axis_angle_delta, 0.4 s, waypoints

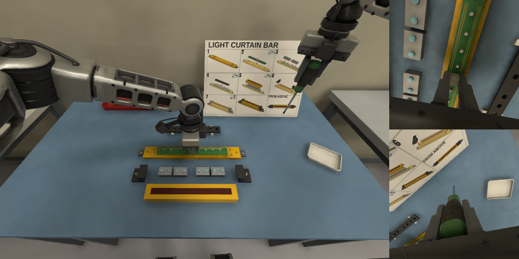R 526 -361 227, 0 0 -100, -48 -88 0, 29. L 413 -5 35, 0 -1 -100, 100 -4 0, 15. Base. Head -2 49. Camera 118 -3 471, 66 -3 -75, -4 -100 0

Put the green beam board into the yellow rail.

right position: -0.1 0.0 0.0; gripper: 1.9
left position: 0.0 -0.1 -0.6; rotation: 0.65 0.13 0.75 0.5; gripper: 0.0
base: 0.0 0.0 0.0
